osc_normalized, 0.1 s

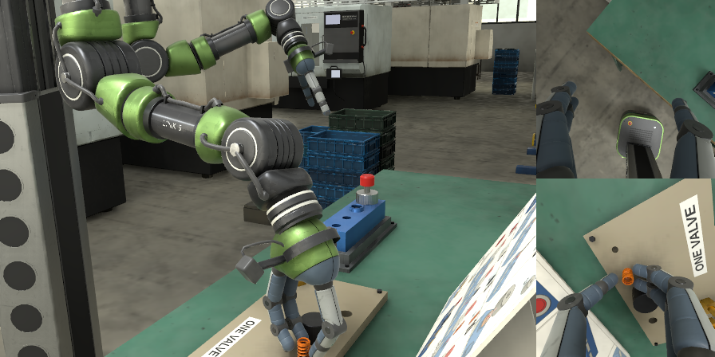R 413 -535 40, 0 0 -100, -62 78 0, 20, tips 0 -19 146, 12 18 147, -12 18 147. L 507 236 219, 37 7 -93, 8 -100 -4, 126, tips 0 75 145, 12 -74 147, -12 -74 147. Base. Camera 376 -1107 397, 0 97 -26, 100 -1 -3

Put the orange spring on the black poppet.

[0.000, 0.000, 0.000, 0.000, 0.000, 0.000, 0.84, 0.000, 0.006, 0.000, 0.000, -0.006, 0.000, 0.000, -0.006, 0.000, 0.000, 0.000, 0.000, 0.000, 0.000, 0.000, -1.00, 0.000, 0.000, 0.000, 0.000, 0.000, 0.000, 0.000, 0.000, 0.000, 0.000, 0.000, 0.000]
